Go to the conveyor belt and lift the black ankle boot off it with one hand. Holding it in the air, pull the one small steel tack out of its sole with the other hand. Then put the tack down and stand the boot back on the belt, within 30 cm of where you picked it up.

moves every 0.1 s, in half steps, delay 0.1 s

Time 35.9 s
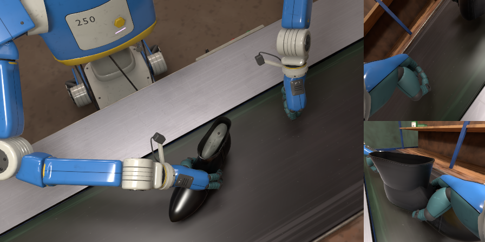C566 R503764331531580551586500448059t515511625i521585625m504585626e384729330 L563773378499600502478498598000t518461606i519450608m507456567e562679471

Rt504536492 L482496581506502501500
L482498581506502501500
L482498579506502501500
L483500577506500501500
L483502569506500501500
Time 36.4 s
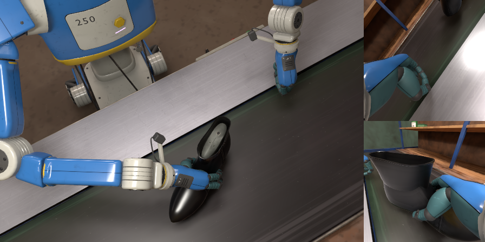C566 R503763331531580551586500448059t515511624i521585625m504585626e384729330 L559774398499600507479493598000t518461606i519450608m507456567e555664476

L485506564
L486508552502500502500
L488510543502500502500
L490510531
L492510522
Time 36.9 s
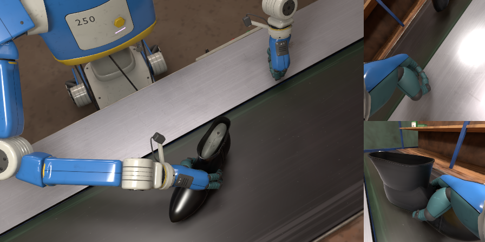C566 R503764331531580551586500448059t515511624i521585625m504585626e384729330 L556777410498599510480490597000t518461606i519450608m507456567e552659479

L495508513
L496506509
L497502505
hold
L496498503t500499500i500501500
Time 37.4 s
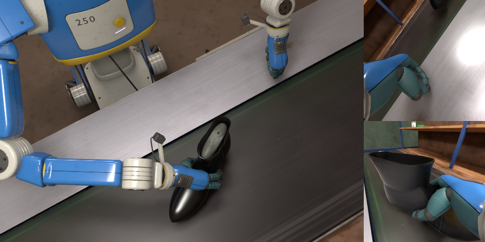C566 R503764331531580551586500448059t515511624i521585625m504585626e384729330 L556779412498599510480489597000t518461606i519450608m507456567e553660479

Lt500501500i500499500
Lt500504500i500497500
Lt500506500i499495500
Lt500511500i498485500m500500502
Lt500508501m500501504
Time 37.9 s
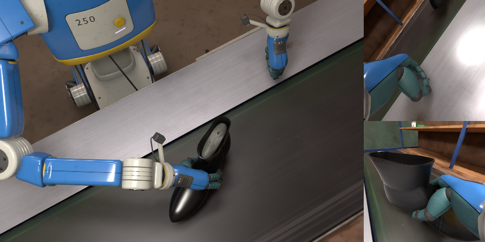C566 R503764331531580551586500448059t515511624i521585625m504585626e384729330 L556779412498599510480489597003t517467606i518443608m507456568e553661479

Li499491500
Lt500501500m500500504
hold
Lm500500502
hold
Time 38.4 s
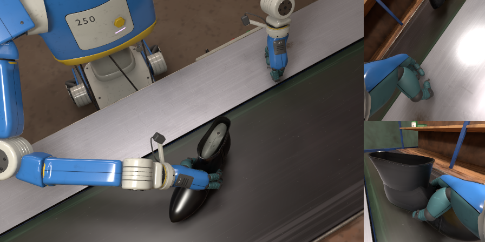C566 R503764331531580551586500448059t515511624i521585625m504585626e384729330 L556779412498599510480489597011t517472607i518434608m507457573e553661479

hold
hold
hold
L498494502
hold
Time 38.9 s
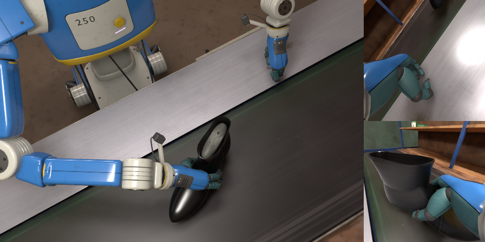C566 R503764331531580551586500448059t515511624i521585625m504585626e384729330 L556779412498599510480489597011t517472606i518434608m507457574e553661479

hold
hold
hold
hold
hold
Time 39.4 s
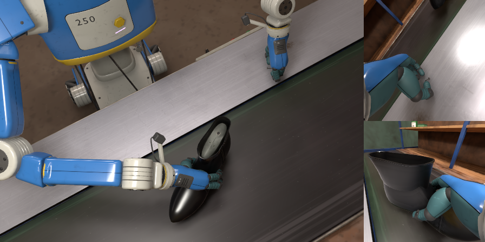C566 R503764331531580551586500448059t515511624i521585625m504585626e384729330 L556778412498599510480489597011t517472606i518434608m507457574e553660479

hold
hold
hold
R498494502 L496494503t499506500i499494500
R498500502 L496490501
R496508501 L500482500
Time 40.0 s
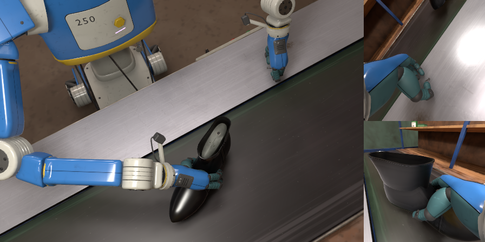C566 R503764331531580551586500448059t515511624i521585625m504585626e384729331 L556778412498599510480489597017t517476606i517430608m507457574e552660479

R496512501 L501472496
R496516501 L506458491
R496518503 L511446485
R496516501 L516436480
R498514500 L517430474
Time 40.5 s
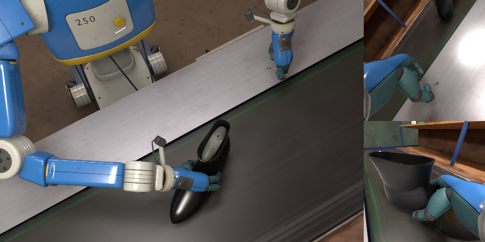C566 R503771331531580551586500448059t515511624i521585625m504585626e385732332 L559768409498599510480489597020t517478606i517428608m507457574e548650475

R498508500 L515432472
R496504501 L511442475
R496498501 L509456484
R496496501 L506470491
Rt506536492i499476496
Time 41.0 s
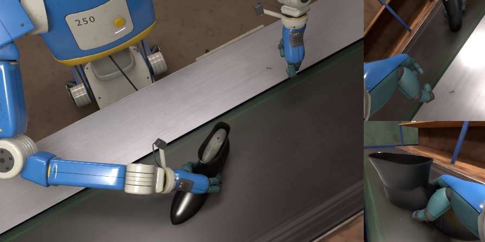C566 R503774331531580551586500448059t515511624i521585625m504585626e385733333 L563755403498599511480489597020t517478606i517428608m507457574e540635462

hold
L498496502
hold
hold
R498496500
R498502502t504527495i500482498m500491499 L496496503
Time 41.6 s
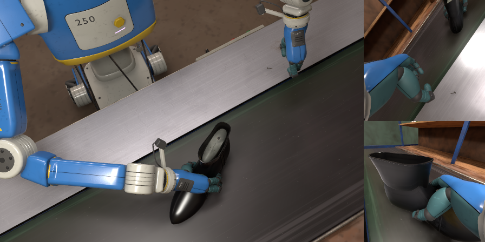C566 R503774331531580551586500448059t516511625i520585625m504585625e385733333 L563755403498599510480489597020t517478606i517428608m507457574e540635461

R498502502t501510500i500494500m500497500
Rt499499500i500501500m500501500
R498502500t499497500i500503500m500503500
Rt500496500i500505500m500505500
Rt500489499i500511500m500511500
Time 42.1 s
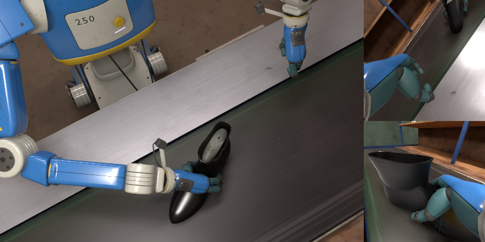C566 R503774331531580551586500448067t516506625i520589625m503588626e385734333 L563755403498599510480489597020t517478606i517428608m507457574e540635461

Rm501509500
Rt500496500i501502500m501502500
Rt500495500i501503500m500504499
R496494501
R495488497m500504500
